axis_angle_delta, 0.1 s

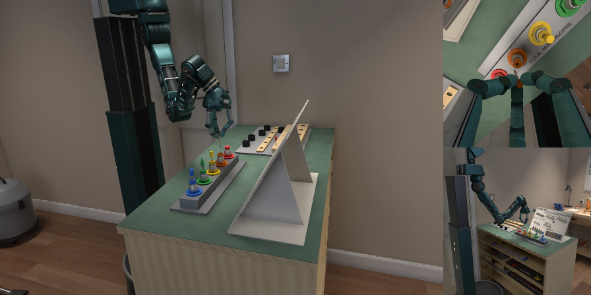R 445 -211 1020, 0 0 -100, -97 -26 0, 7, tips 0 -9 152, 13 7 152, -10 6 151. Base. Camera 905 -1141 1332, -41 85 -33, 91 42 -7

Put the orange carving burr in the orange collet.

position: 0.2 0.1 -0.1; rotation: -0.95 0.31 0.00 5.4; gripper: 0.0; thumb: 0.0 1.1 -0.6; index: -1.5 -0.9 -0.9; middle: 1.4 -0.8 -0.8
base: 0.0 0.0 0.0
